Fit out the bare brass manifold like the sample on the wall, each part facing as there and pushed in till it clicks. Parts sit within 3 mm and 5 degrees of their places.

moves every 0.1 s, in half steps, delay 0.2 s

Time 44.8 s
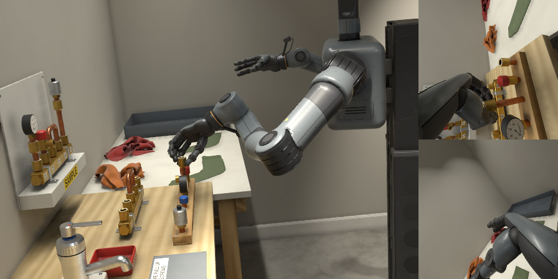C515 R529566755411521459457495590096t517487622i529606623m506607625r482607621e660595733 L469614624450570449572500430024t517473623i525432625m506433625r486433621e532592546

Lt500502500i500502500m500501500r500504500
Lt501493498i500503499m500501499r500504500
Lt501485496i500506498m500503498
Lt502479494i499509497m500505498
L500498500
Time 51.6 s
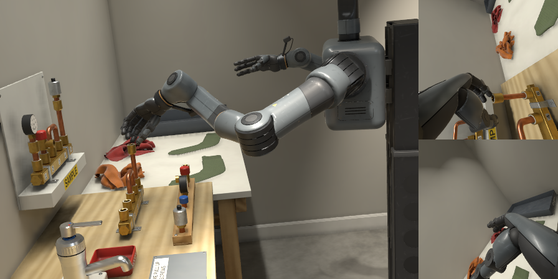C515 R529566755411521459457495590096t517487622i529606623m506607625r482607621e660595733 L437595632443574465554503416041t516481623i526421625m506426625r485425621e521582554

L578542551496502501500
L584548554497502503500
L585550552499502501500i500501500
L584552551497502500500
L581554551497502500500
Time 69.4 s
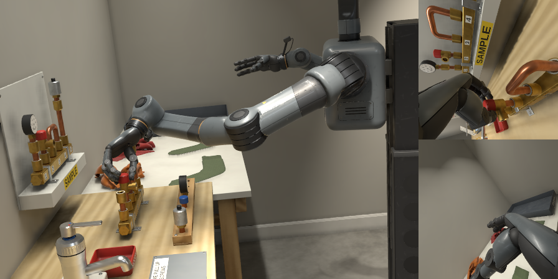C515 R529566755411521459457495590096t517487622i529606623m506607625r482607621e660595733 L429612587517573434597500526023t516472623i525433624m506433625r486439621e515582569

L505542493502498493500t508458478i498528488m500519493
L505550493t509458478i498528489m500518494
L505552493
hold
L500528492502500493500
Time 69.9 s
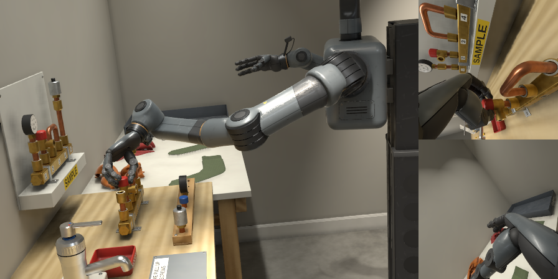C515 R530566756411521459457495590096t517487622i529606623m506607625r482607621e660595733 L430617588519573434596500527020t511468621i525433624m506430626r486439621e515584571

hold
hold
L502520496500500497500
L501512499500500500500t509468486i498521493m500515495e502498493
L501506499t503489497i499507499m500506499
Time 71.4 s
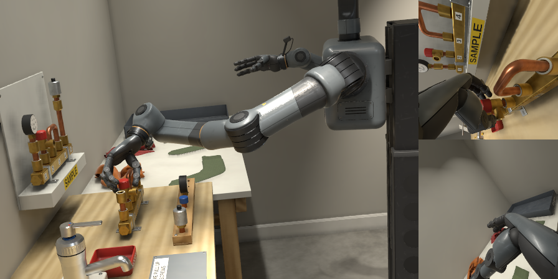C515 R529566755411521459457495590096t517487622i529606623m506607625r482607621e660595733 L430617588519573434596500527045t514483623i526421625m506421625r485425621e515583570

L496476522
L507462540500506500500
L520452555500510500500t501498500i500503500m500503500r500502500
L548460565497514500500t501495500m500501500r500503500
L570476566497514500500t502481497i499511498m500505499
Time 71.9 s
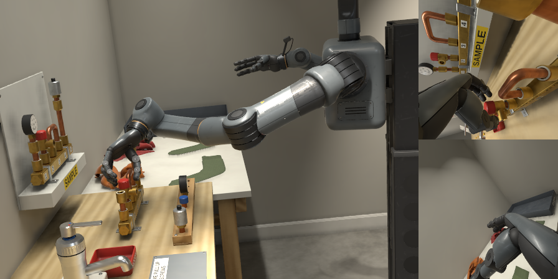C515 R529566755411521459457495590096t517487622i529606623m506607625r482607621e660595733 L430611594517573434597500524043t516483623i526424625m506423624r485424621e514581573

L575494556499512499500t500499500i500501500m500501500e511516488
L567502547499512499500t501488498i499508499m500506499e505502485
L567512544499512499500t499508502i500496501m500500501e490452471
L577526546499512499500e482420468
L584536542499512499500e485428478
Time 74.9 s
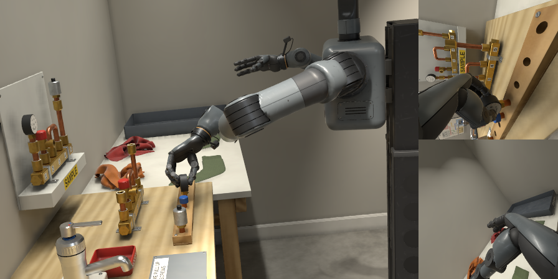C515 R529566755411521459457495590096t517487622i529606623m506607625r482607621e660595733 L468623610500571430600500499017t517470623i525435624m506437625r486439621e515570557

L469420469m500509496e507456475
L450428448e513454467
L438438435497498500500
L433448429
L433454429
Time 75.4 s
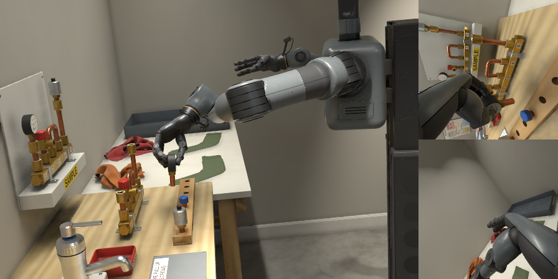C515 R529566755411521459457495590096t517487622i529606623m506607625r482607621e660595733 L458605600500571429600500500017t518470623i525435624m506438625r486441621e518558551

L431458427
L430462426499500501500
L430466426499498501500
L435474432e506486492
L442482439e503484497
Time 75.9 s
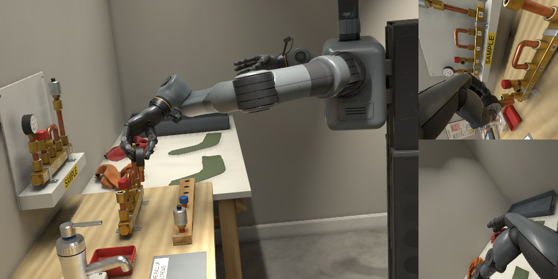C515 R529566755411521459457495590096t517487622i529606623m506607625r482607621e660595733 L439594580501570429600499501017t518470623i525435624m506438625r486441621e521553545

L458492457e501492499
L476502473
L491504490
hold
Lt499483495r500503499
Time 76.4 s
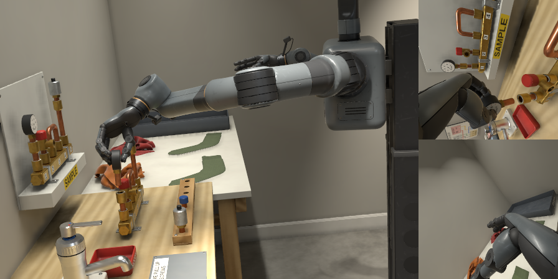C515 R529566755411521459457495590096t517487622i529606623m506607625r482607621e660595733 L430593570501570429600500501017t518470623i525435624m506438625r486441621e522552545

hold
L500500500499502499500
L500506506497506494500
L502512511499510490500
L504516510500508492500
L501516504500504494500
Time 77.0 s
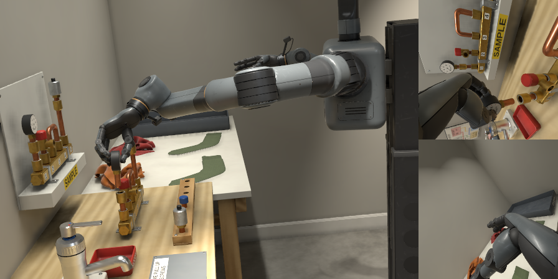C515 R529566755411521459457495590096t517487622i529606623m506607625r482607621e660595733 L430594571501569428600497498017t517470623i525436624m506438625r486441621e521552545

L497518497
L496520493
L497520494
L500514500
L501508501
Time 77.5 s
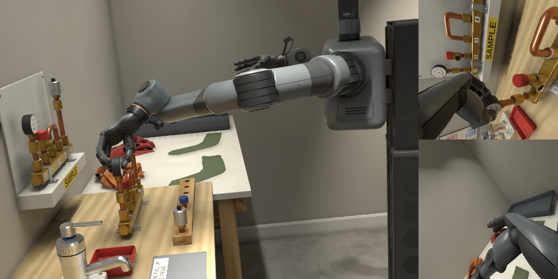C515 R529566755411521459457495590096t517487622i529606623m506607625r482607621e660595733 L429599571501569428600493495017t517470623i525436624m506438625r486441621e521554545

hold
hold
hold
L501510499t501472489i499514495m500511495r500505498
L501524499t504458478i498522491m500516493r501507497
L502530496500500497500t505457477i498523490
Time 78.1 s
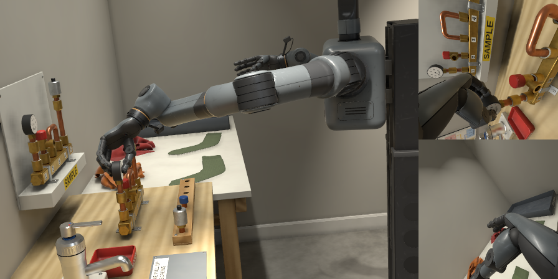C515 R529566755411521459457495590096t517487622i529606623m506607625r482607621e660595733 L429600571501569428600494495017t517470623i525436624m506438625r486441621e521554545

L502530496502500496500t505457477i498524490m500517492
L503534494500500494500
L503544492
L502546490502500493500t507456475m500516493r500506498
hold
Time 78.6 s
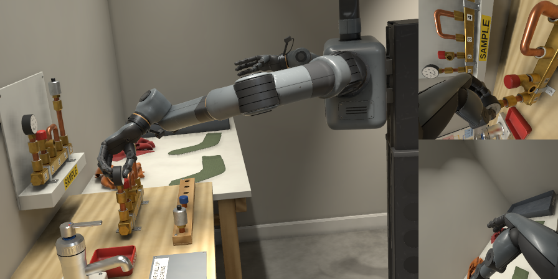C515 R530566756411521459457495590096t517487622i529606623m506607625r482607621e660595733 L430604571501569428600494495015t516469623i525436624m506438624r486441621e521556546

hold
L502530493502500496500
L502516496501500499500t505465484i499518493m500512495r500505499
L500508497t501487496i499507498m500505498r500502499
L500502500t500501500i500499500m500500499r500499500
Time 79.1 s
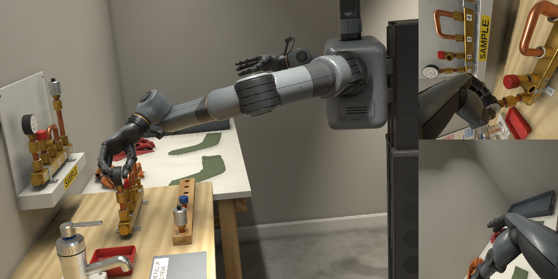C515 R530566756411521459457495590096t517487622i529606623m506607625r482607621e660595733 L430604571501569428600494495015t516469623i525436624m506438625r486440621e521556545

Li500499500m500499500
L501502499t499501500i500498500m500498500r500498500
Lt499501500i500498500m500498500r500497500
Lt500506500i501494500m500494500r499493500
Lt500510500i501489501m500490500r499488500
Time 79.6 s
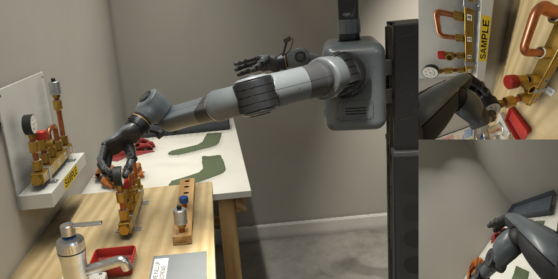C515 R529566755411521459457495590096t517487622i529606623m506607625r482607621e660595733 L430604571501570428600493495021t516472623i525433624m506435625r486438621e521556545

Lt501508500i501491500m500492500r499491500
Lt501504500i500497500m500496500
L500498503t501502500i500499500m500498500r500497500
L499490511t500505501i500497501m500495500r499494500
L500478521i500497501e492488510
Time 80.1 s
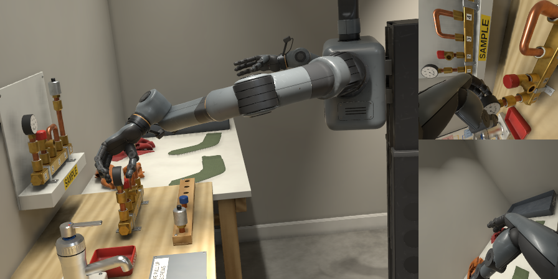C515 R529566755411521459457495590096t517487622i529606623m506607625r482607621e660595733 L430604571501570428600493495039t517480623i526424624m506427625r485427621e521556545

L507462537501504501500i500498500e494482508
L518450546500506503500e499480501
L544460533500508503500
L570480512501508501500
L587508486501508501500
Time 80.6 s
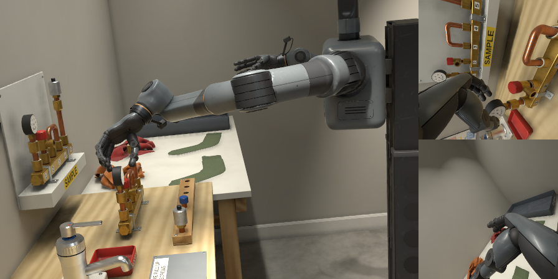C515 R529566755411521459457495590096t517487622i529606623m506607625r482607621e660595733 L432596579498570428600495492047t516485624i526421625m506422625r485421621e521552545

L591530469501508501500
L587548462501510501500
L583558460501510501500
L578564461501508501500
L570566461501508501500
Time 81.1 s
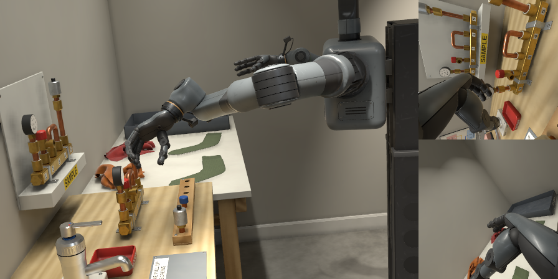C515 R529566755411521459457495590096t517487622i529606623m506607625r482607621e660595733 L454601574490570430598497483047t516485624i526421625m506422625r485421621e537549529

L558564463501508501500
L548558467501506501500
L531542475501504501500
L516528482
L506514492
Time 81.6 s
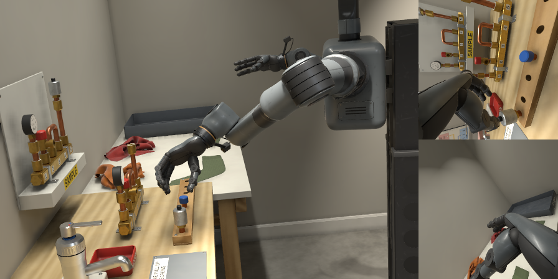C515 R529566755411521459457495590096t517487622i529606623m506607625r482607621e660595733 L470618564483571432597500475047t516485624i526421625m506422625r485421621e550547522

hold
hold
hold
L496508490t501497500i500503500m500502500r500502500
L494520481t501493499
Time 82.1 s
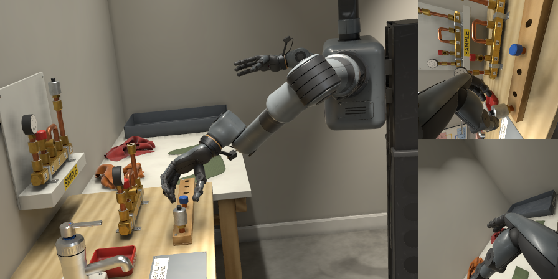C515 R529566755411521459457495590096t517487622i529606623m506607625r482607621e660595733 L471620563483571432597500475047t516485624i526421625m506422625r485421621e551547522

L492532470t500498500i500502500m500502500
L490536466500502500500t500495499i500502499r501506500
L493530471t500490498i500505499m500503499r501506500
L495520480t500496500i500505500m500505500r500504500
L498510489t500498501m500505500r500505500
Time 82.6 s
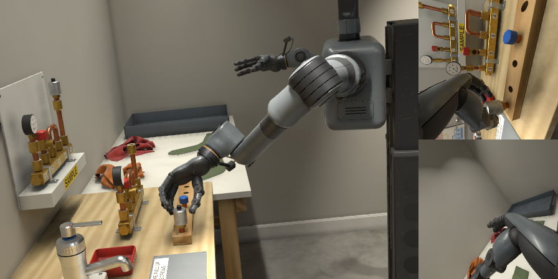C515 R529566755411521459457495590096t517487622i529606623m506607625r482607621e660595733 L469627556482571432597500475037t517478623i526426624m506424625r485427621e552548521

Lt500500501i500503501m500504501r500505500
L500500500t500497500i500504500m500505500
Lt500500499i500505500m500505500r500505500
Lt500498499i500502499m500501499
Lt501489498i500504499m500502499
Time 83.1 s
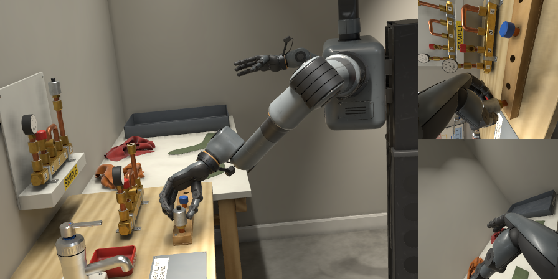C515 R529566755411521459457495590096t517487622i529606623m506607625r482607621e660595733 L469629555482571432597500475030t517477624i526431625m506430625r486433621e552548521

Lt502481496i499507498m500503499
Lt502479495i499510498m500505499
L500496500m500507498
L500484500i499512497m500508497r500501500
L499464501
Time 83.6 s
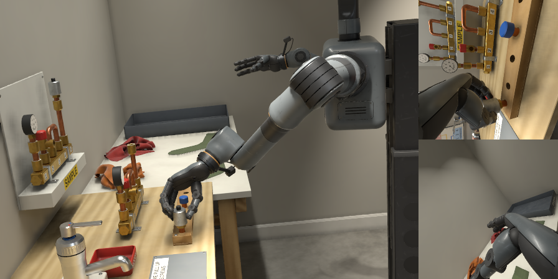C515 R529566755411521459457495590096t517487622i529606623m506607625r482607621e660595733 L469629555482571432597500475027t517473623i526431625m506429625r486436621e552548521

L497442508500504500500
L491426519500506500500
L479422546500510500500
L468428566500514500500e475494512
L461438582500518500500e458502519
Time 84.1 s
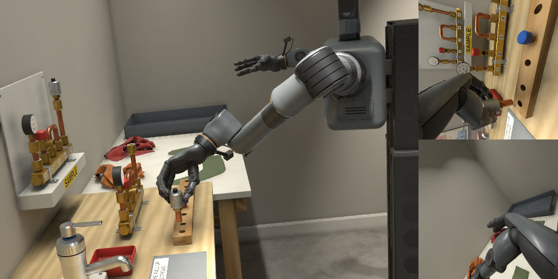C515 R529566755411521459457495590096t517487622i529606623m506607625r482607621e660595733 L467613559479571433596500470027t517474623i526431625m506430625r486437621e554543521

L459444586500518500500e449512524
L459450589500516500500
L459452589500516500500
L457454590500518500500
L456456591501518501500
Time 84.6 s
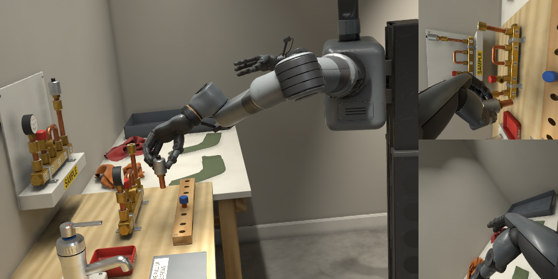C515 R529566755411521459457495590096t517487622i529606623m506607625r482607621e660595733 L455599582470571437590499456027t517474623i526431625m506430625r486437621e541546528

L457458593501516501500
L457458593499516501500
L457458593499518501500e445502555
L457460593500518500500e449496560
L457464593501518501500e451498566
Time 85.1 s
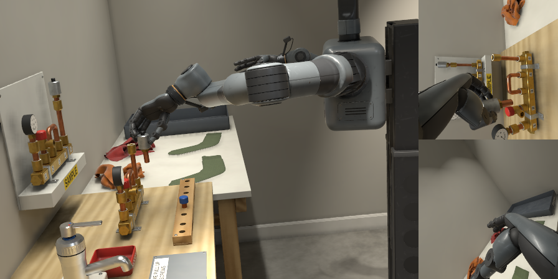C515 R529566755411521459457495590096t517487622i529606623m506607625r482607621e660595733 L443587607460571442582499442027t517474623i526431625m506430625r486437621e525549541

L456466591501516501500e456498567
L460470584501516501500
L465476575500514500500
L475486555500510500500
L484496533
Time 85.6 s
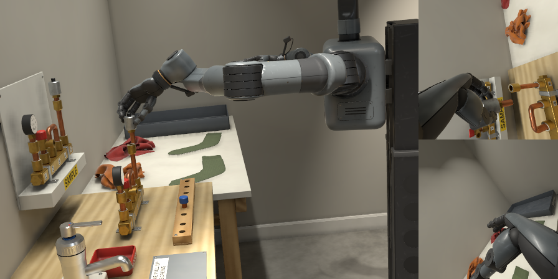C515 R529566755411521459457495590096t517487622i529606623m506607625r482607621e660595733 L432579631452571448573499431027t517474623i526431625m506430625r486437621e514548559

L494500514501502501500
hold
hold
hold
L510514502
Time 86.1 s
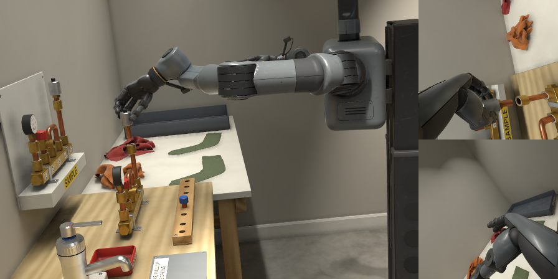C515 R529566755411521459457495590096t517487622i529606623m506607625r482607621e660595733 L430579635451571450571499430027t517474623i526431625m506430625r486437621e512549563

L514526504499500501500
L504528499
L492524497
L493520498
L500514500
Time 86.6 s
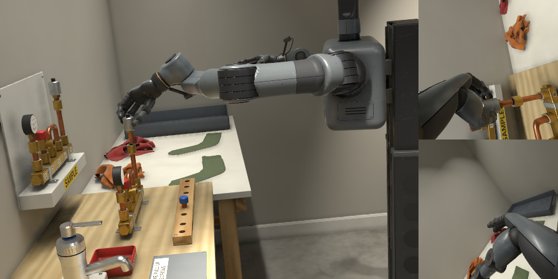C515 R529566755411521459457495590096t517487622i529606623m506607625r482607621e660595733 L431584635451571449571499430027t517474623i526431625m506430625r486437621e512551562

L504508502
L503502500
hold
hold
L501512499499500499500t504470489i499518495m500511497
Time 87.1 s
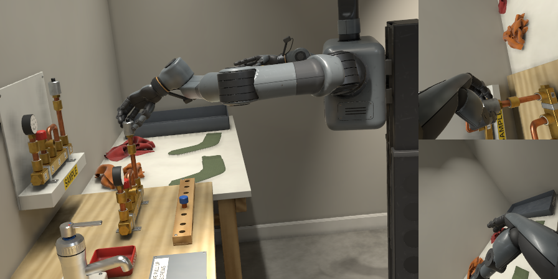C515 R529566755411521459457495590096t517487622i529606623m506607625r482607621e660595733 L431586636451571449571499430027t517474623i526431625m506430625r486437621e512552562

L500524497t506456478i498527490m500516494
L499532496499500499500t506455477i498528489
L497530494499500496500i498529488m500518493r500501500
L499536490499498493500e497504500
L498546489t509457477
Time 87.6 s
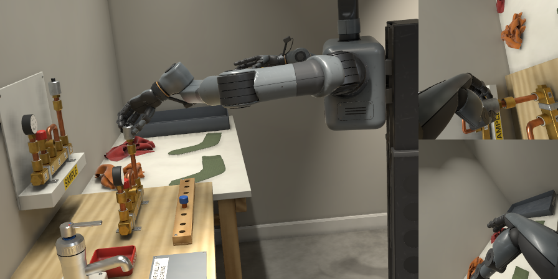C515 R529566755411521459457495590096t517487622i529606623m506607625r482607621e660595733 L431590636451571449571499430025t515472623i526431625m506429625r486437621e512554562

L496546487498500491500t508456477i498528489m500517494
L495546488
hold
hold
L496530493499500496500
L499518496499500499500t507465485i498522493m500513496
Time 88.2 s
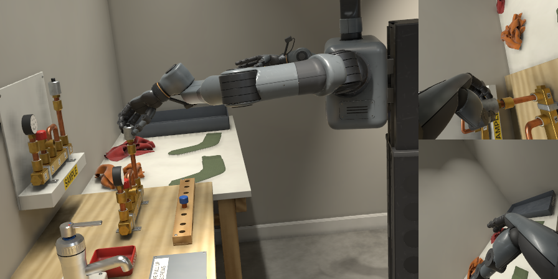C515 R530566755411521459457495590096t517487622i529606623m506607625r482607621e660595733 L431591635451571450571499430025t514472623i526431624m506429625r486437621e512554562

L499510499t502487497i499508499m500505499
L499502499497500497500t500501500i500499500m500500499r500499500
L500502500t500501500i500499500m500499500
Lt499501500i500498500m500498500r500497500
L499502499t500501500i500498500m500498500r500497500
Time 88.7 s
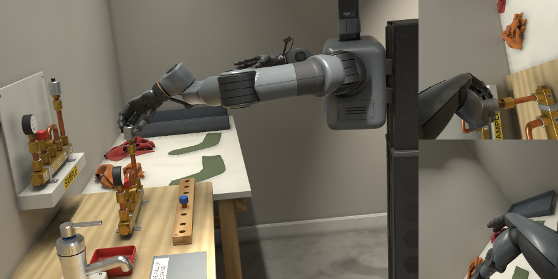C515 R529566755411521459457495590096t517487622i529606623m506607625r482607621e660595733 L431590636450570449571500430029t514474623i526430625m506428625r486437621e512554562

Lt500506500i501495500m500495500r499493500
Lt502513500i501489500m500491500r499487500
Lt502511500i501492500m500494500
Lt502506500i500497500m500498500
L503496503t501501500m500502500
